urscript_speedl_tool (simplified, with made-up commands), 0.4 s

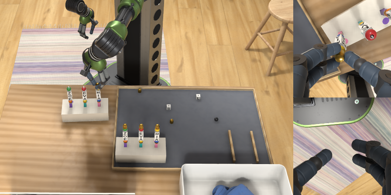R -288 1461 1844, -1 100 0, -62 0 -78, 27, tips 0 -23 145, 12 22 147, -12 22 147. L -161 1114 1114, 0 100 0, -87 0 50, 4, tips 0 11 145, 12 -10 146, -12 -10 146. Base. Camera 2102, 2 73 68, 100 -2 0

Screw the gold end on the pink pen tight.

right: speedl(in_tool([0.000, 0.000, 0.000, 0.00, 0.00, 0.00]), a=5)
right: rq_move(200)
right: set_thumb([0.000, 0.000, 0.000])
right: set_index([0.000, 0.000, 0.000])
right: set_middle([0.000, 0.000, 0.000])
left: speedl(in_tool([0.000, 0.000, 0.000, 0.00, 0.01, 0.12]), a=5)
left: rq_move(241)
left: set_thumb([0.000, 0.024, 0.008])
left: set_index([0.000, -0.020, 0.006])
left: set_middle([0.000, -0.020, 0.005])
set_base([0.000, 0.000, 0.000])
